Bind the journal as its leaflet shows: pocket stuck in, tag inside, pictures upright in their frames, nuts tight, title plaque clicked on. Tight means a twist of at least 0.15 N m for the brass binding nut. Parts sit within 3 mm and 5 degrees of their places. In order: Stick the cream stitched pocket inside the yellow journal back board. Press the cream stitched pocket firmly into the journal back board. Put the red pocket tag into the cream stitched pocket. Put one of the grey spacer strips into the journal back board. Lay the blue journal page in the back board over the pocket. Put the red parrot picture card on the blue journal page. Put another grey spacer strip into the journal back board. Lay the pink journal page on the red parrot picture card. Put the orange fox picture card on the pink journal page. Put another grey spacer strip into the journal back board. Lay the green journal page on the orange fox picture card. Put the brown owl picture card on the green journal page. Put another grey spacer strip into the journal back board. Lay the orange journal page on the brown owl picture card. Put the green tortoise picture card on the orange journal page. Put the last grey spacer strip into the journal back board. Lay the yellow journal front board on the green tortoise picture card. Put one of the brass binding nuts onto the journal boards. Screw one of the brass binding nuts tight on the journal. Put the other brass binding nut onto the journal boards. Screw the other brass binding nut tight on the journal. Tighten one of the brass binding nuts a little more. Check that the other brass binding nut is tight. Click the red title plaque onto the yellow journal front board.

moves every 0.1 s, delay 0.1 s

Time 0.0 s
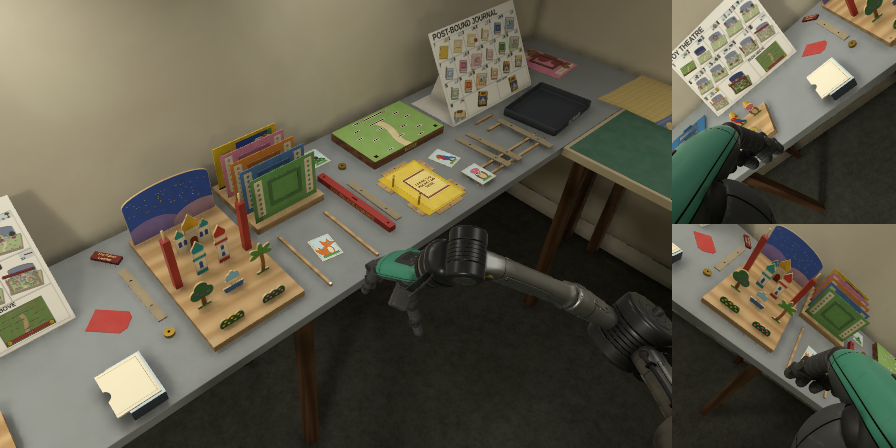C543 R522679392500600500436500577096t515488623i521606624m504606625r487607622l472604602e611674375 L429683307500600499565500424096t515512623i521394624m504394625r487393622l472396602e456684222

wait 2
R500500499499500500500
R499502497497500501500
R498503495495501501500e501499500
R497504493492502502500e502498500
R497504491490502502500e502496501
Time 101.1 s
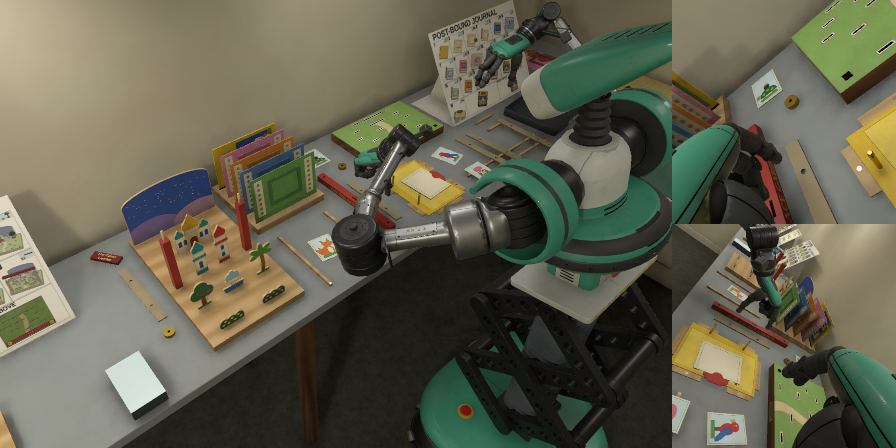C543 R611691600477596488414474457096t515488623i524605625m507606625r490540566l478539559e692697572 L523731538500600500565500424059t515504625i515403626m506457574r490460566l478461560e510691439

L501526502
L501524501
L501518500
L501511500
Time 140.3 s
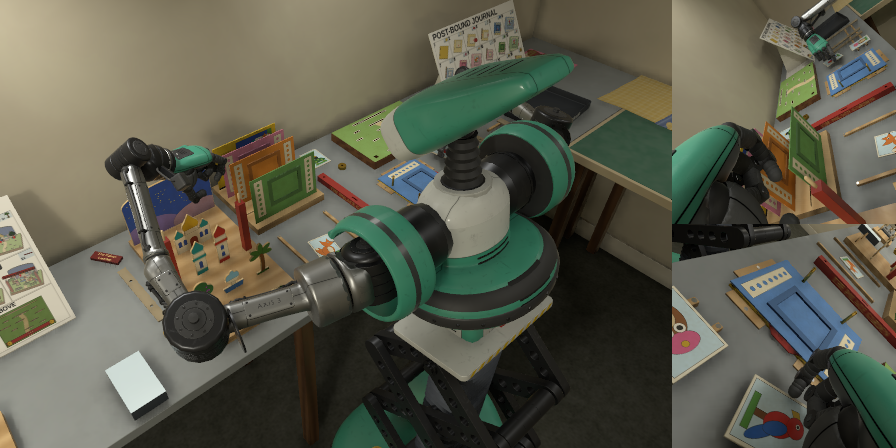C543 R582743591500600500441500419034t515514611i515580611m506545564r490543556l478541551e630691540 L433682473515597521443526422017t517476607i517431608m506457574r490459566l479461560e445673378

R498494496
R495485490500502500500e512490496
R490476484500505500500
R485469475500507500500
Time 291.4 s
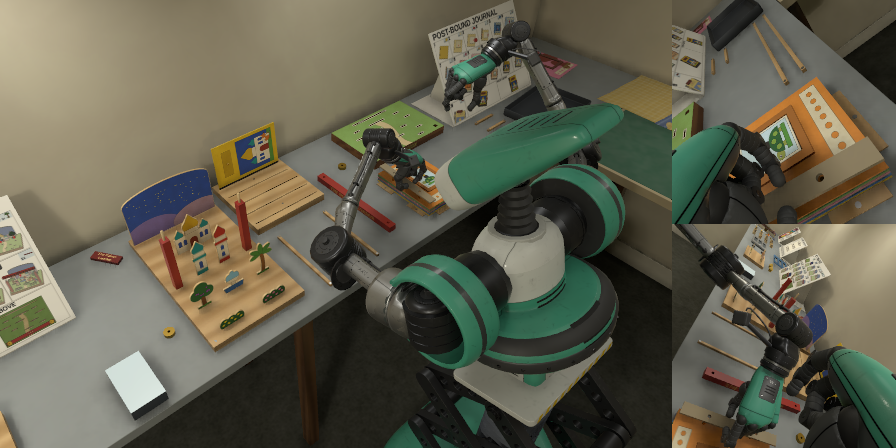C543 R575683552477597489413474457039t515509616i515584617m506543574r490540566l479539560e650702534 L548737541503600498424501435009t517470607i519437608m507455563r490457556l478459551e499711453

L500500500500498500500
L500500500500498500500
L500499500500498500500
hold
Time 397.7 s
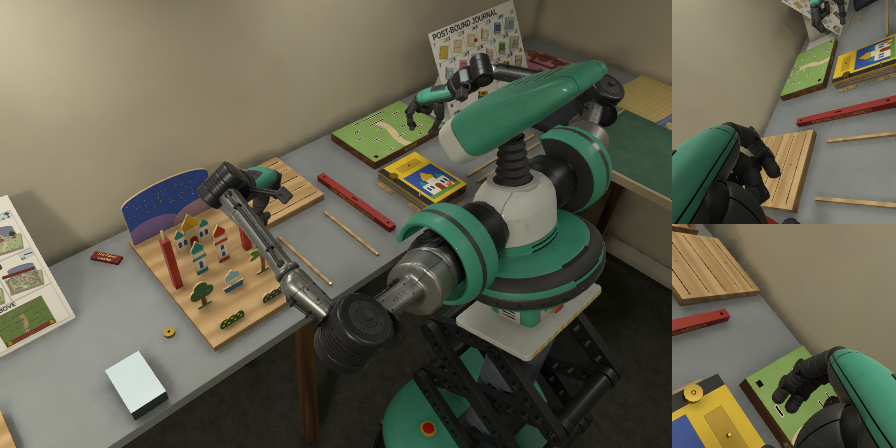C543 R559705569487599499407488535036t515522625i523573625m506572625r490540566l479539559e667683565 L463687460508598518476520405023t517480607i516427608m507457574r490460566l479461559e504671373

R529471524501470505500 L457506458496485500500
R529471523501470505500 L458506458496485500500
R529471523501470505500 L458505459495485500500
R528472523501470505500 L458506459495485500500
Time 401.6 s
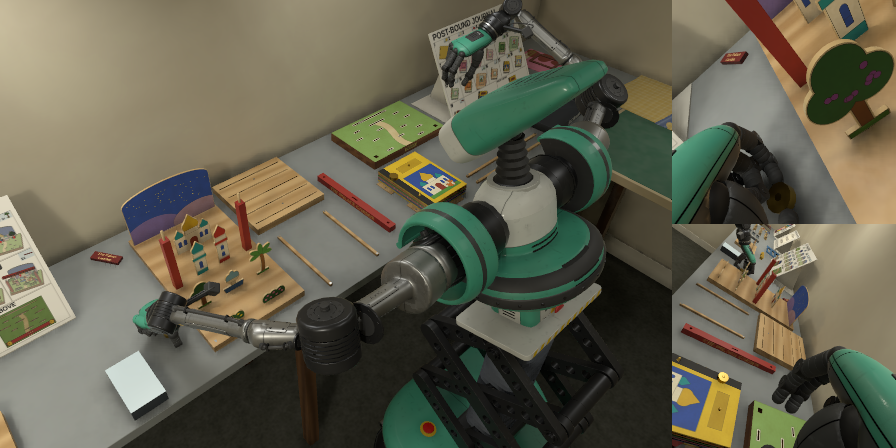C543 R581683587477597488414474457036t515522625i523573625m506572625r490540566l479539559e669683563 L407749429500600501564501423010t517471606i518435608m507457574r490460566l479461559e495679378

Lt500503498i501503498m500500499r500500499
Lt500500498i501506497m500500497r500500497l500500497
Lt500499498i501507497
R500499500 L501503499t500497499i501505498m500500497r500500497
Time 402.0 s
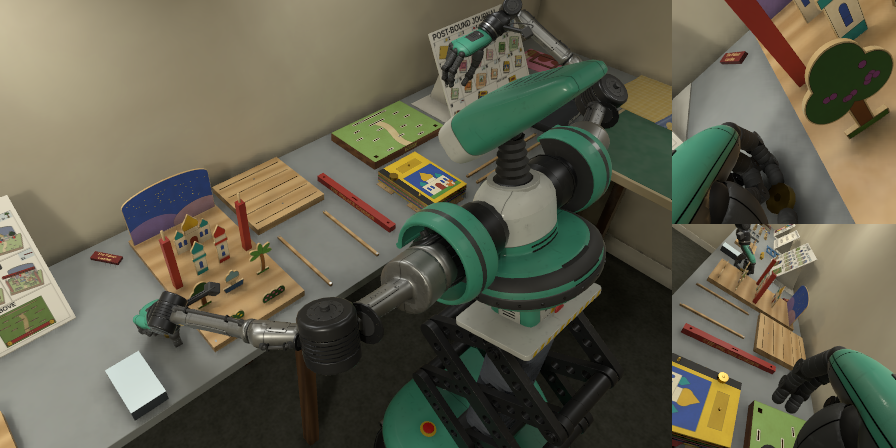C543 R581683587477597488414474457036t515522625i523573625m506572625r490540566l479539559e669683563 L407749429500600501564500423011t517473605i518437606m507457573r490460565l479460558e495679378

Lt500494498i501508498m500500497r500500497l501499498
Lt500495499m500500497l501499498
Lm500500497r500500497l501499498
Lm500500497r500500497l500500498
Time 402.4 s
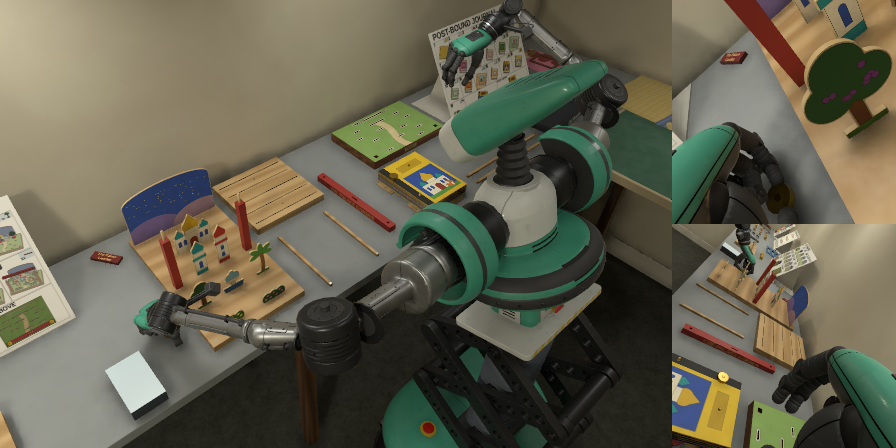C543 R581683587477597488414474457036t515522625i523573625m506572625r490540566l479539559e669683564 L408749429500600501564501423010t518471606i518436607m507457569r490460561l479460555e495679378

hold
Lm500500497r500499497l500500498
hold
L500502499
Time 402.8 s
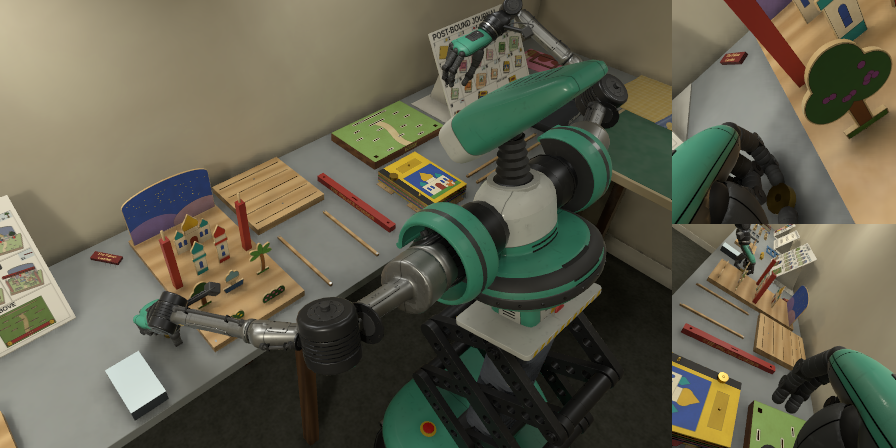C543 R581683587477597488414474457036t515522625i523573625m506572625r490540566l479539559e669683564 L408749429500600501564501423009t518471606i518436607m507457566r490460558l479460553e496679378

L500497500i502509497m500499498r499499499l500499499
L500490500
L499477503500501500500
L499463506500502500500m500499500r500498499
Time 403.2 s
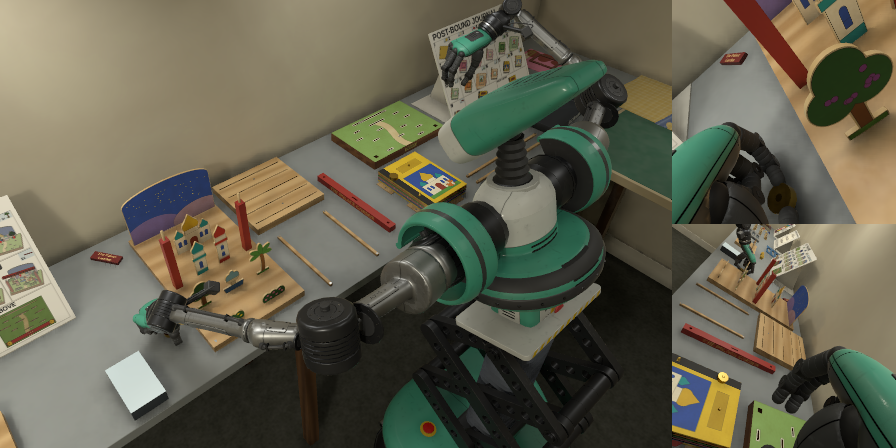C543 R580683587477597488414474457036t515522625i523573625m506572625r490540566l479539559e669683564 L408747429500600500564500423010t518471606i518437608m507456563r490458557l478459551e496678378

L498452511500504500500
L496445514500505500500e495497506
L495441517500506500500
L495440519500506500500
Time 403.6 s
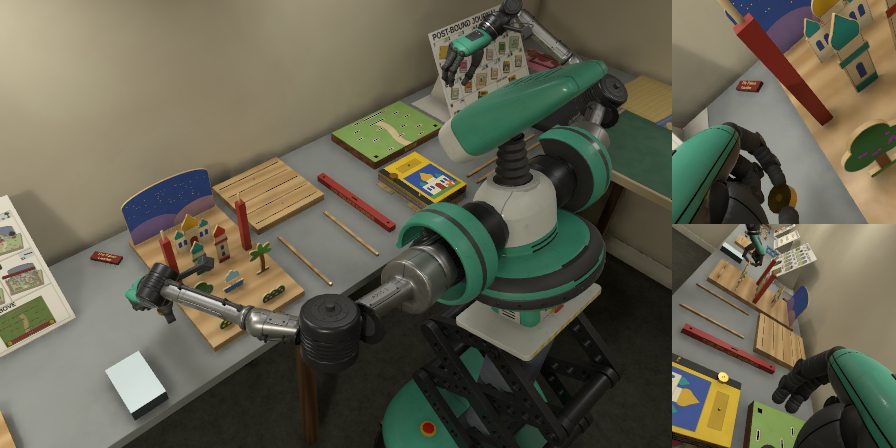C543 R581682587477597488414474457036t515522625i523573625m506572625r490540566l479539559e669683564 L407729433500600500560500420010t518471607i519437608m507455563r490457556l478458551e495677379

L496443518500506500500
L496450514500505500500
L496456512500504499500e468544545
L496458513500504499500
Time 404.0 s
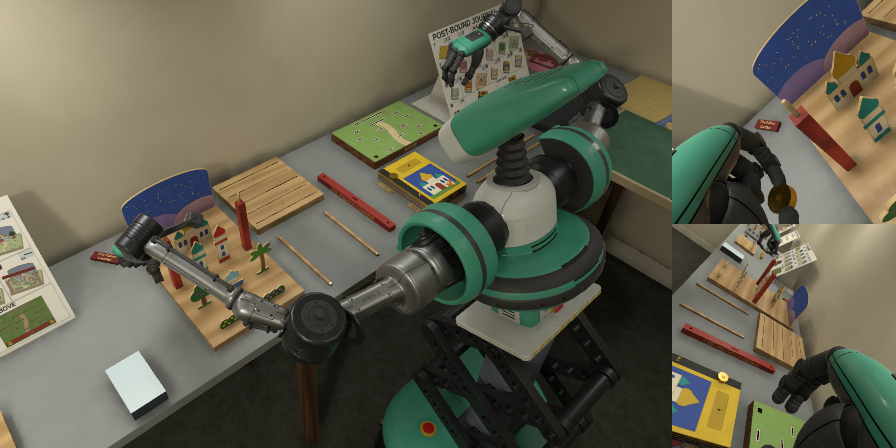C543 R581682587477597488414474457036t515522625i523573625m506572625r490540566l479539559e669683564 L405706440499600500553500415010t518471607i519437608m507455563r490457556l478458551e487687387

L497452517499505500500
L499449519499506501500
L501449519499505501500
L505450521499505501500
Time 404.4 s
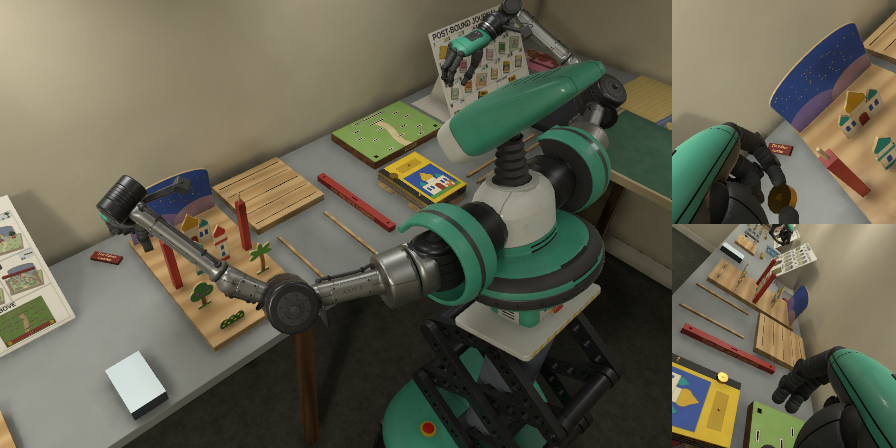C543 R580682587477597488414475457036t515522625i523573625m506572625r490540566l479539559e669683564 L403692444501600501550500413010t518471607i519437608m507455563r490457556l478458551e477690407

L515462525499502501500
L526479529500499501500
L537497532500497500500
L545507534500495499500
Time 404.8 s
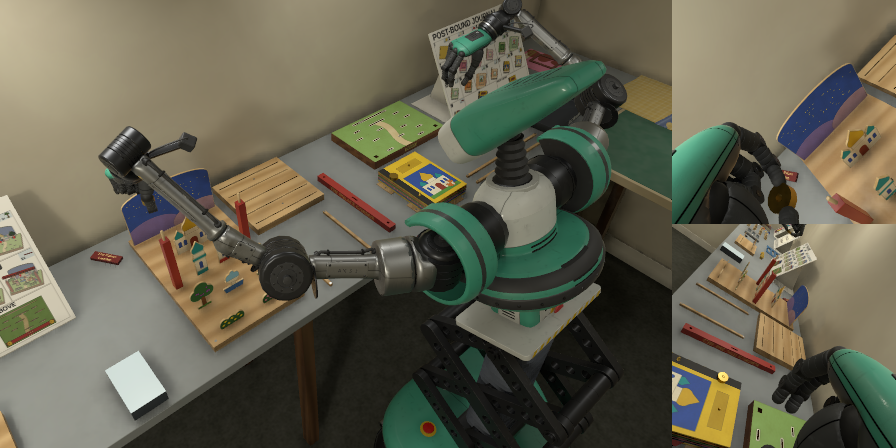C543 R581683587477597488414474457036t515522625i523573625m506572625r490540566l479539559e669683564 L409674454500600500546500411010t518471607i519437608m507455563r490457556l478458551e475684417

L550512536500494499500e505525478
L552513537501494499500
L552513537501495499500
L552513537501495498500
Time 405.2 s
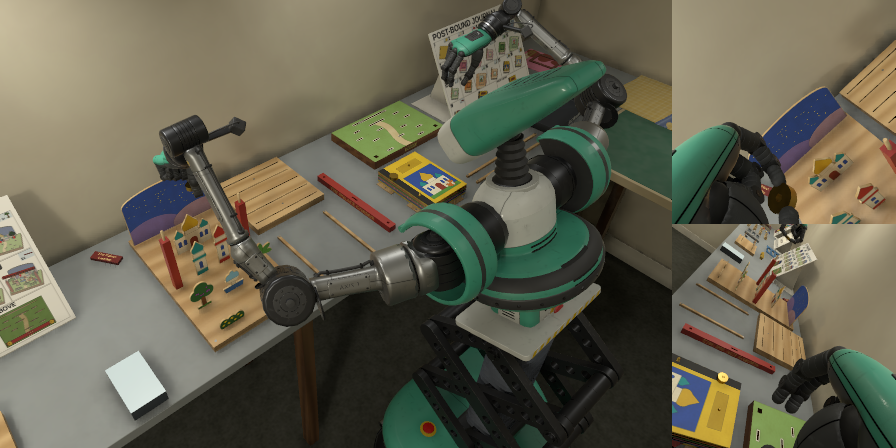C543 R581682587477597488414474457036t515522625i523573625m506572625r490540566l479539559e669683564 L428678469500600500553500415010t518471607i519437608m507455563r490457556l478458551e476694409

L551513537501495498500
L551513538501494499500e500503501
L551513538501494499500e498499506
L552513537501494499500e496500514
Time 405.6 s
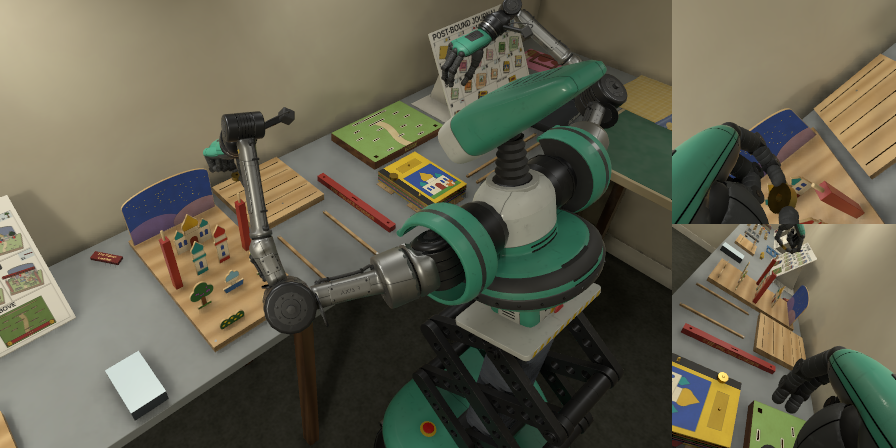C543 R581683587477597488414474457036t515522625i523573625m506572625r490540566l479539559e669683564 L448684484500600501560500420010t518471607i519437608m507455563r490457556l478458551e477697409

L552514537501495498500e495499520
L551513537501495499500e495494524
L551512537500494499500e494491527
L552513537500494499500e495486533
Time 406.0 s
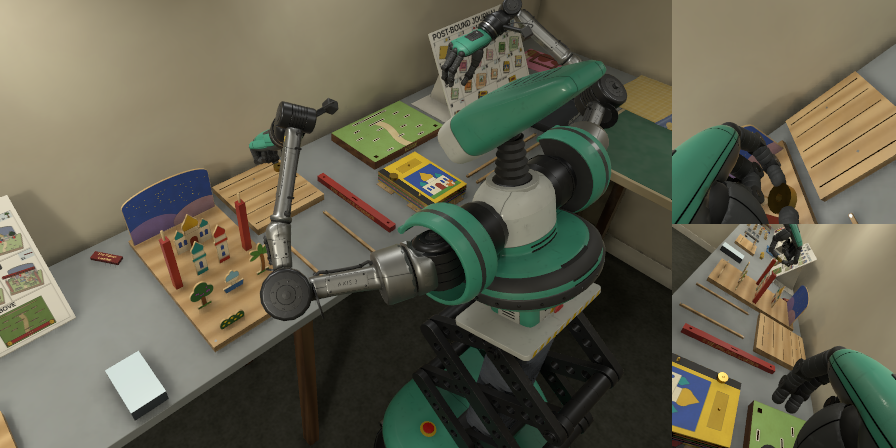C543 R581682587477597488414474457036t515522625i523573625m506572625r490540566l479539559e669683564 L469689499501600502566500425010t518471607i519437608m507455563r490457556l478458551e475696416

L551513537500494499500e496482534
L551513536501495499500e499476534
L551513536501494499500e501474538
L551512536501494499500e506468542
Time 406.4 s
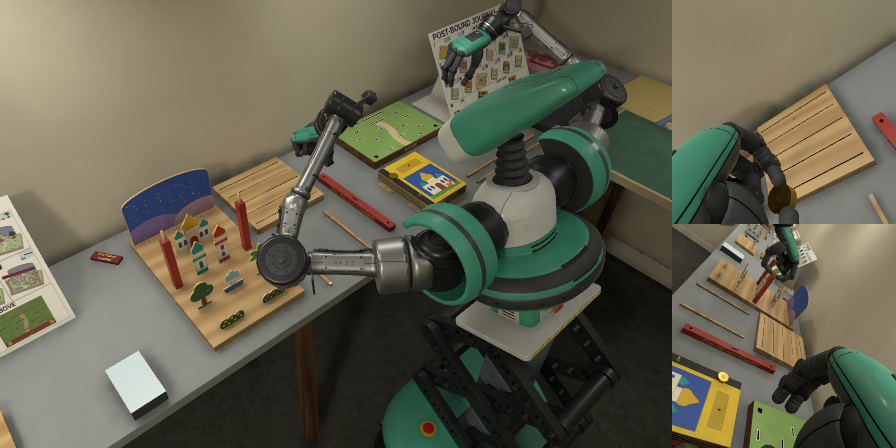C543 R581683587477597488414474457036t515522625i523573625m506572625r490540566l479539559e669683564 L489695514502600502572500431010t518471607i519437608m507455563r490457556l478458551e473689430

L551513536500494499500e509470545
L550512536501494499500e516465546
L549514533500494499500e520468546
L547514527501494500500e523469541
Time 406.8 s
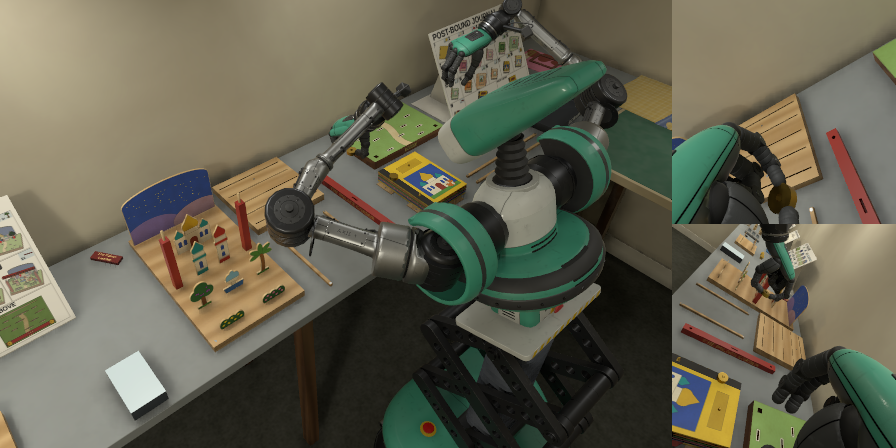C543 R581683587477597488414475457036t515522625i523573625m506572625r490540566l479539559e669683564 L510700529502600502578499437010t518471607i519437608m507455563r490457556l478458551e477676448

L542516512500495501500e520476531
L535517497500496501500e516479517
L525517483499497501500e509484505
L516514477499497501500e506484497
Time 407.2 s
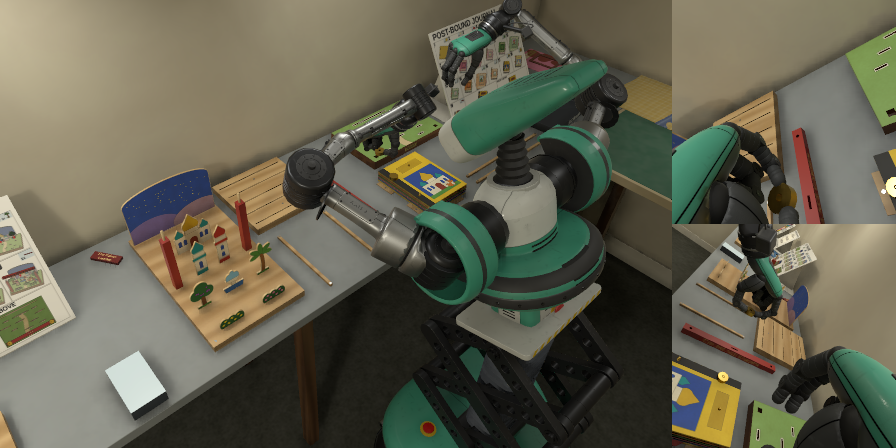C543 R581683587477597488414474457036t515522625i523573625m506572625r490540566l479539559e669683564 L527707535501600502582500443010t518471607i519437608m507455563r490457556l478458551e485665461

L509508481e503487494
L504505488499499500500
L502501495499500500500
hold
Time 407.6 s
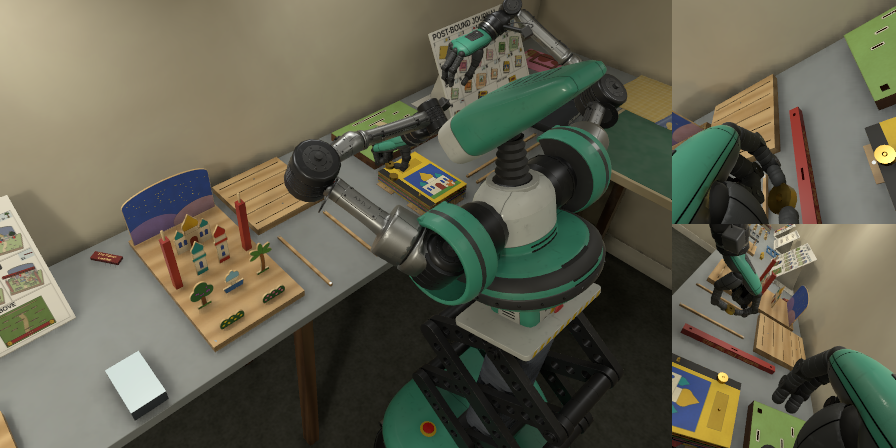C543 R581682587477597488414474457036t515522625i523573625m506572625r490540566l479539559e669683564 L532711528500600502584501446010t518471607i519437608m507455563r490457556l478458551e487661459

hold
hold
L500500500
B499497500
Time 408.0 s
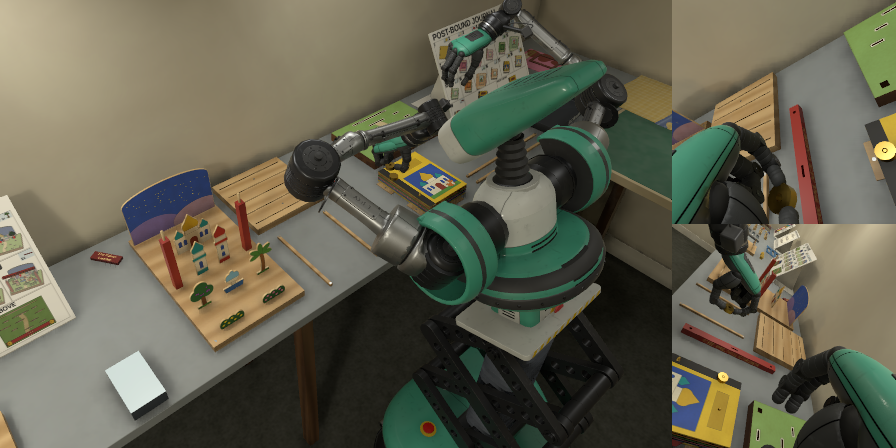C543 R581683587477597488414474457036t515522625i523573625m506572625r490540566l479539559e669683564 L532711527500600501584501446010t518471607i519437608m507455563r490457556l478458551e487661460

Lt500496498i501509495 B495489500
B489478500
B485468500
B483463500
